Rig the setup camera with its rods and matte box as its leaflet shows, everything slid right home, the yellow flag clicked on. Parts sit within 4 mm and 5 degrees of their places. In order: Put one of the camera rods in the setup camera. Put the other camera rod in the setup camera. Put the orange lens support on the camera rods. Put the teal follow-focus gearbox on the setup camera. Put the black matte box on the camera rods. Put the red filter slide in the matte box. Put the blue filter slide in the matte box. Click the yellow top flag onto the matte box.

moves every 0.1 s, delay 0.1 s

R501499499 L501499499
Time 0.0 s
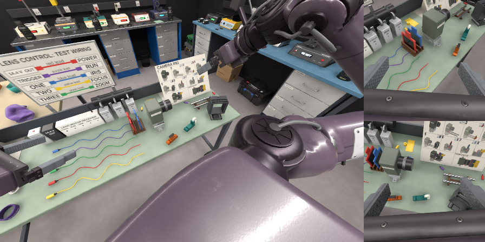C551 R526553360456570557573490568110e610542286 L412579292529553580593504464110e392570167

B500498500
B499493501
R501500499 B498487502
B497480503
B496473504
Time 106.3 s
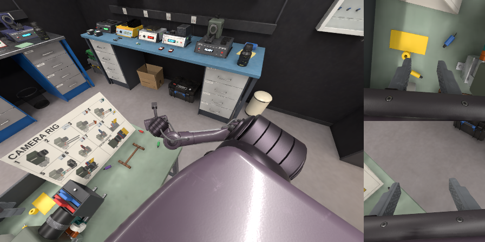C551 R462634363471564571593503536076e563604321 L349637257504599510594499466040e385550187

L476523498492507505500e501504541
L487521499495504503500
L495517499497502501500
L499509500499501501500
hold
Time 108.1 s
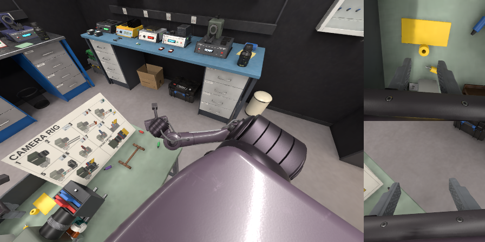C551 R462636362471564571593503536076e563605320 L339651256499600499590500457040e385554205

L500523499
L500524498
L500522499
L501518499
L501514499
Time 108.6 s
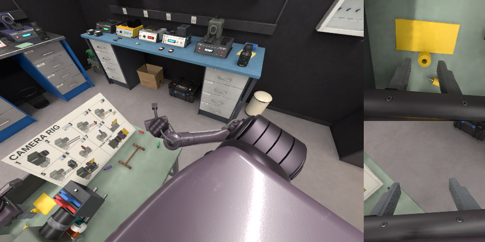C551 R462636362471564571593503536076e563605319 L338664255499600498590500457040e387561209

L501508498500500500500
hold
hold
hold
hold
L502498499500500500460
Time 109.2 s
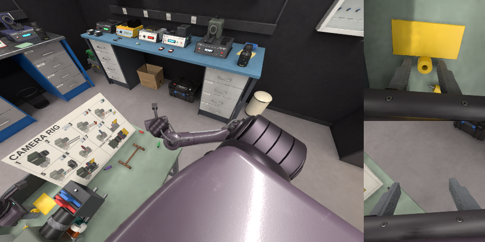C551 R462636362471564571593503536076e563605319 L338668255500600498590500457040e388564211

hold
hold
hold
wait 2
L502498499
L502491499
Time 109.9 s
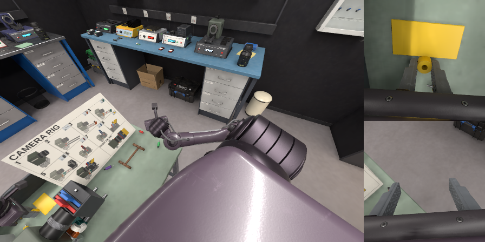C551 R462636362471564571593503536076e563605319 L338668255500600498590500457021e388564211

L501483499
L502477499
L505473497
L509465495
L513459493
